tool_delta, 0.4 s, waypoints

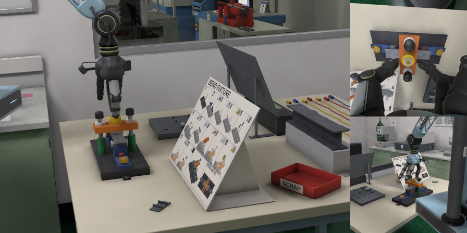R -219 464 1756, 1 100 0, -24 0 97, 50, tips 0 -38 176, 30 125 157, 0 36 178, -30 125 157. Base. Camera 642, -1 27 96, 100 4 0

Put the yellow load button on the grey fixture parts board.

R500500527500500500489t500505500i500499501m500494500r500500500 B500500500
